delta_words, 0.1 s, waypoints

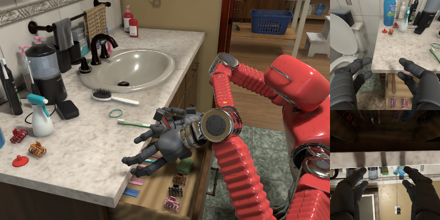R -25 538 806, -97 15 18, -18 0 -98, 86, tips 18 -51 151, 18 52 152, -18 51 152, -18 -51 152. L -74 455 536, -81 53 23, 27 0 96, 62, tips 18 39 147, 18 -39 147, -18 -39 147, -18 39 147. Camera 1392, 0 52 86, 100 1 0

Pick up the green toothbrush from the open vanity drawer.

R left 1 close 7t500503500i500495501m500495501r500505501 L down 1 tipaway 0t500500500i500500500m500500500r500500500
